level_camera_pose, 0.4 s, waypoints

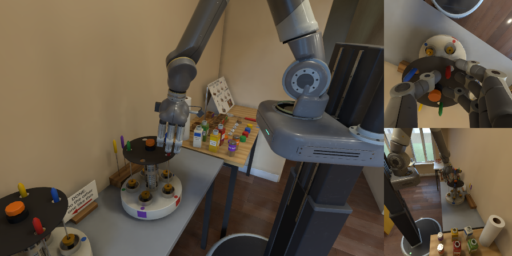R -64 385 654, -13 99 2, 2 2 -100, 28, tips 0 -27 176, 30 24 178, 0 25 178, -30 0 166. Base. Camera 677, 2 44 90, 100 -5 0
R484596414487599502502502400028t500500500i500500500m500500500r500500500 B500500500

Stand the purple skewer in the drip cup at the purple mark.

R476585420487599502502502400027t500501500i500500501r500524512
